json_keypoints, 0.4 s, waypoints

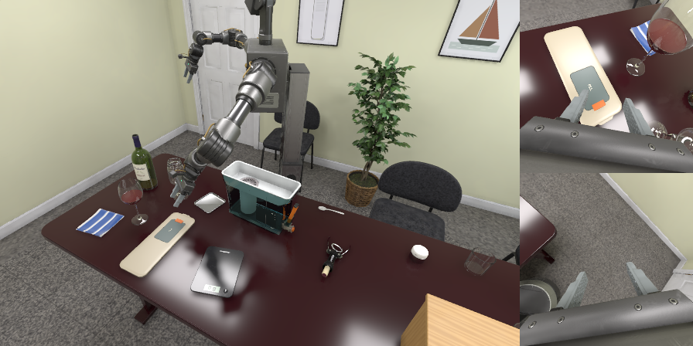R 578 -531 1191, 45 -8 -89, 43 -85 29, 70. L 466 422 901, 54 26 -80, 45 -90 1, 62. Base. Camera 86 1368 1722, -1 -82 -57, -100 1 2
{"right": {"points": [524.3, -521.1, 1297.7, 558.3, -492.3, 1177.6, 597.2, -569.1, 1203.8]}, "left": {"points": [401.2, 390.5, 996.9, 484.4, 385.2, 901.4, 447.8, 458.7, 900.7]}, "base": [0.0, 0.0, 0.000]}

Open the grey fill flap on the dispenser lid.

{"right": {"points": [524.2, -521.3, 1297.7, 558.2, -492.4, 1177.6, 597.1, -569.1, 1203.8]}, "left": {"points": [422.0, 380.2, 974.6, 493.1, 390.6, 870.0, 436.8, 450.5, 870.0]}, "base": [0.0, 0.0, 0.001]}
